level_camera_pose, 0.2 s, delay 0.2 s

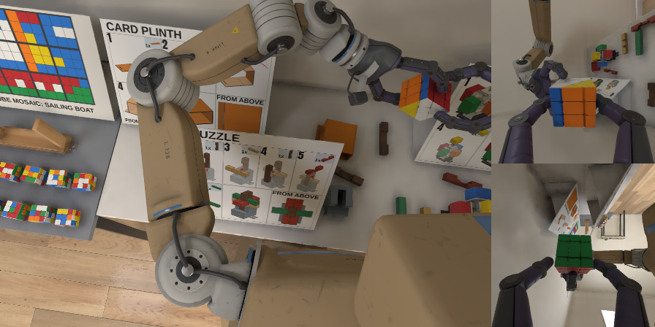R 355 500 279, -91 34 24, -25 0 -97, 60, tips 0 -39 146, 0 38 146. L 320 507 288, 89 35 -30, -34 93 9, 53, tips 0 37 146, 0 -32 147. Base. Camera 1691, 1 95 30, 100 -1 0
R589625320409534524475500403060t500500500i500500500 L580627322589535470466593509053t500500500i500500500 B500500500

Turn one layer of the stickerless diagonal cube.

R584627320409533524474500403063t500499500i500502500 L580627322589535470466593509038t500495500i500507498
